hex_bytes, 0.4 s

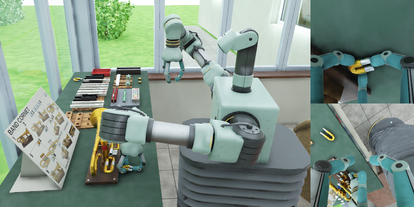R 76 418 1157, 0 100 0, 53 0 -85, 31, tips 0 -24 147, 21 12 147, -20 12 147. L -111 732 902, -15 99 -5, 98 14 -11, 33, tips 0 24 132, 21 -12 132, -22 -12 133. Base. Camera 735, 0 43 90, 100 0 0

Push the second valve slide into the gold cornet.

800800800800800800C658008008008008008008008008007CF93B7A9800800800E00800800800800800800800800800800800800
